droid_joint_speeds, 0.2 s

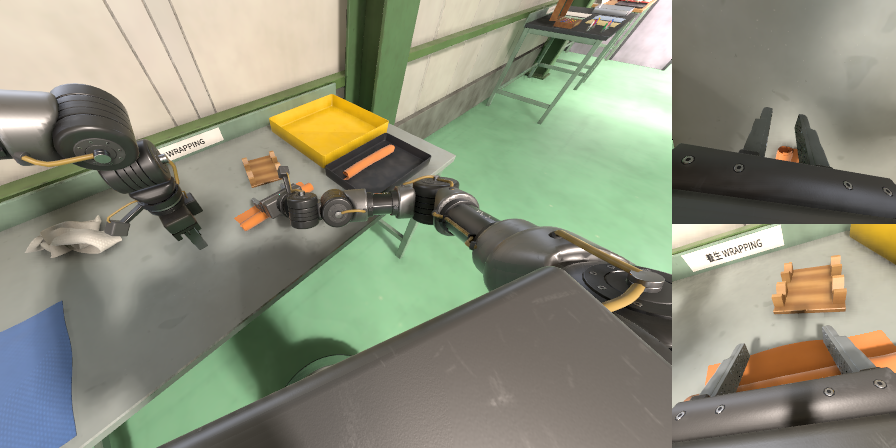R joints 60 24 -84 101 2 -59 -106, 660 -24 37, 86 31 -41, 34 -94 -1, 89. L joints 113 20 -117 104 -67 16 102, 519 164 86, 0 0 -100, 94 34 0, 29. Torso joints 634. Base. Head -22 52. Camera 120 -28 523, 57 -23 -79, -37 -93 0

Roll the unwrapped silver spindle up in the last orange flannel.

[-0.01, 0.09, -0.02, 0.24, 0.04, -0.15, -0.02, 0.25, 0.00, 0.00, 0.00, 0.01, 0.00, 0.00, 0.01, 0.74, 0.000, 0.000, 0.000, 0.00, 0.00, 0.00]
